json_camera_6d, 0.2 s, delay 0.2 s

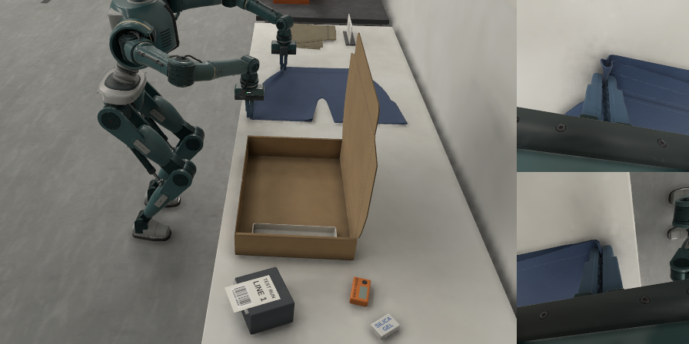R -33 -228 1922, 0 80 61, -100 -3 5, 3. L 115 -482 2250, 0 79 61, 100 4 -6, 5. Base. Camera 1811, 1 -79 -61
{"right": {"position": [-0.033, -0.228, 1.922], "rotation": [-0.057, 0.604, -0.795, -0.998, -0.032, 0.047], "gripper": 0.003}, "left": {"position": [0.115, -0.482, 2.250], "rotation": [0.070, -0.609, 0.790, 0.998, 0.041, -0.057], "gripper": 0.005}, "base": [0.000, 0.000, 0.000]}

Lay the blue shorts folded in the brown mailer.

{"right": {"position": [-0.039, -0.235, 1.916], "rotation": [-0.059, 0.603, -0.795, -0.998, -0.038, 0.045], "gripper": 0.000}, "left": {"position": [0.109, -0.489, 2.246], "rotation": [0.068, -0.610, 0.789, 0.998, 0.045, -0.052], "gripper": 0.000}, "base": [0.000, 0.000, 0.000]}
